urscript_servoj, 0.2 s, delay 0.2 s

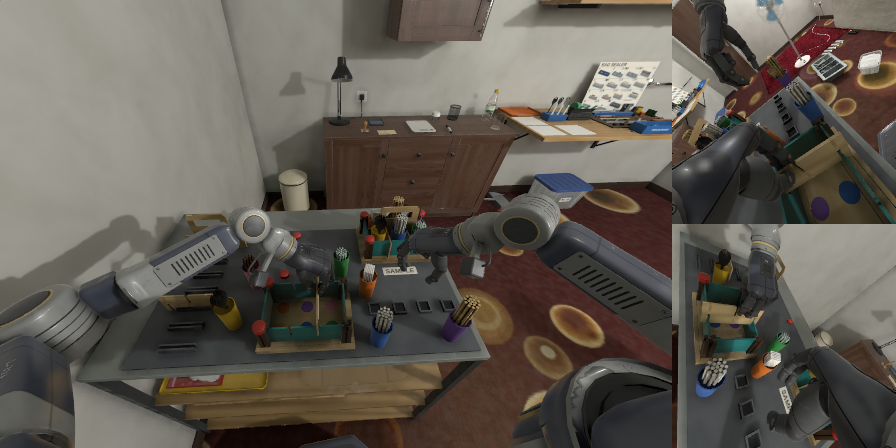R joints 83 81 -80 118 91 -66 -6, 409 -246 210, 0 1 -100, 78 63 0, 42, tips 15 18 124, 23 75 125, 7 75 125, -10 40 66, -22 39 59. L joints 27 74 -84 84 100 -64 -45, 451 -23 136, -1 -4 -100, 11 99 -4, 0, tips 15 -38 124, 24 -53 126, 6 -53 125, -10 -43 56, -22 -42 51. Torso joints 598. Base. Camera 116 -15 647, 73 -12 -67, -16 -99 0
servoj([1.4572, 1.4193, -1.3984, 2.0581, 1.5826, -1.1474, -0.1011]) # right
rq_move(143) # right
set_thumb([0.015, 0.018, 0.124]) # right
set_index([0.023, 0.075, 0.125]) # right
set_middle([0.007, 0.075, 0.125]) # right
set_ring([-0.010, 0.040, 0.066]) # right
set_little([-0.022, 0.039, 0.059]) # right
servoj([0.4636, 1.2907, -1.4728, 1.4732, 1.7503, -1.1242, -0.7871]) # left
rq_move(255) # left
set_thumb([0.015, -0.038, 0.124]) # left
set_index([0.024, -0.053, 0.126]) # left
set_middle([0.006, -0.053, 0.125]) # left
set_ring([-0.010, -0.043, 0.056]) # left
set_little([-0.022, -0.042, 0.051]) # left
set_torso([0.598])
set_base([0.000, 0.000, 0.0000])

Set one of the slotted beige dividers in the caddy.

set_middle([0.006, 0.076, 0.125]) # right
set_little([-0.021, 0.039, 0.059]) # right
servoj([0.4588, 1.2687, -1.4821, 1.4556, 1.7429, -1.1203, -0.8024]) # left
set_thumb([0.016, -0.052, 0.119]) # left
set_index([0.022, -0.046, 0.123]) # left
set_middle([0.006, -0.046, 0.121]) # left
set_ring([-0.010, -0.042, 0.056]) # left
set_little([-0.021, -0.042, 0.051]) # left
